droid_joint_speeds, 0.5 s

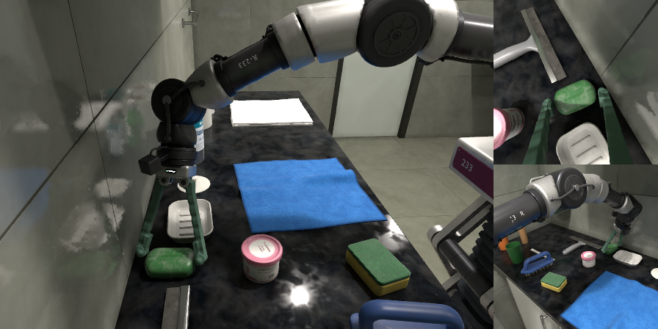R joints -2 74 -12 45 -139 -61 -95, 776 77 29, 10 40 -91, 96 -27 -1, 91. Torso joints 313. Camera 692 536 461, -9 -87 -49, -100 9 2

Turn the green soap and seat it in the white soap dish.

[0.01, 0.07, -0.01, -0.14, -0.03, -0.09, -0.03, 0.05, 0.000]
